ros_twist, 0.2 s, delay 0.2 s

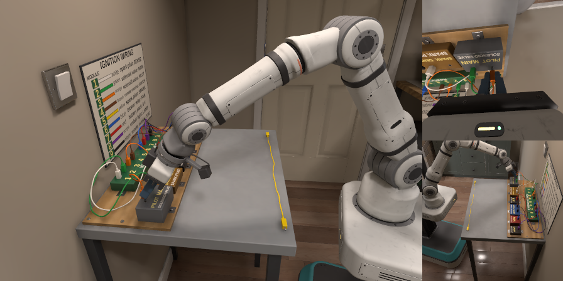R 648 358 940, 55 14 -82, -25 97 0, 11. Base. Camera 279 785 1350, 36 -81 -46, -92 -39 -4

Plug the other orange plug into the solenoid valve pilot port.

twist: {linear: {x: 0.001, y: 0.001, z: -0.028}, angular: {x: 0.00, y: 0.00, z: 0.00}}
gripper: {position: 0.000}
cmd_vel: {linear: {x: 0.000, y: 0.000}, angular: {z: 0.00}}
